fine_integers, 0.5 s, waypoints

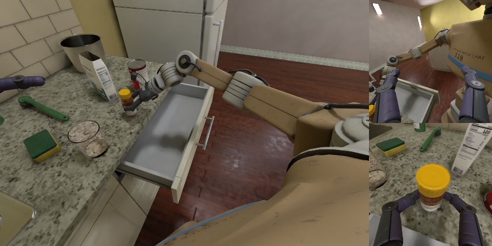R 619 -118 1102, 47 65 -59, 81 -59 0, 41, tips 0 -28 146, 0 30 146. L 337 75 1370, -41 -90 -15, -89 43 -13, 126, tips 0 75 146, 0 -74 147. Camera 84 -44 1517, 56 -37 -74, -55 -83 0
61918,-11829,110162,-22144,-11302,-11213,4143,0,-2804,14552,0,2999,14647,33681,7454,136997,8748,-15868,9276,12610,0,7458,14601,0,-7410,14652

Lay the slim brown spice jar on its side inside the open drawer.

60369,-14613,113224,-21894,-13170,-11138,2628,0,-351,13674,0,-692,13153,33645,7413,137007,8745,-15878,9279,12610,0,7458,14600,0,-7410,14652
